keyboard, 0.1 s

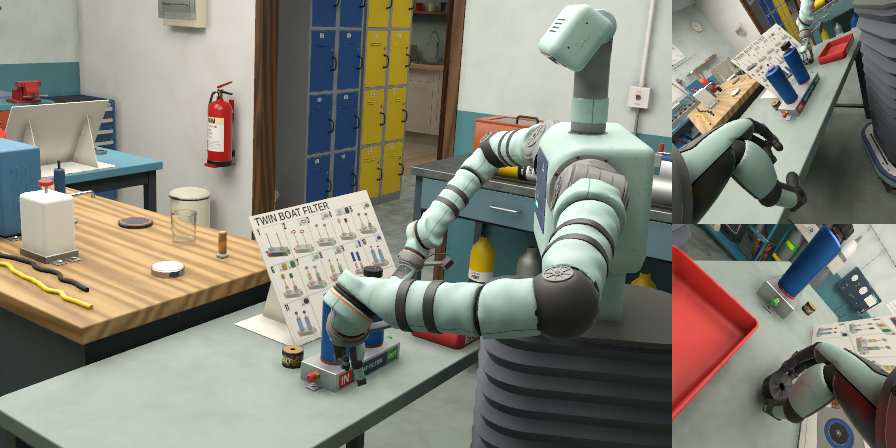R 174 700 1822, 0 100 0, -72 0 -69, 32, tips 12 17 104, 18 61 105, 3 62 105. L 51 573 1202, 17 98 7, 36 1 -93, 21, tips 14 -16 90, 14 -63 92, 5 -36 62. Base. Camera 722, 1 26 97, 100 -4 0

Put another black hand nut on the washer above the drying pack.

R> a11 r13 s7 x15
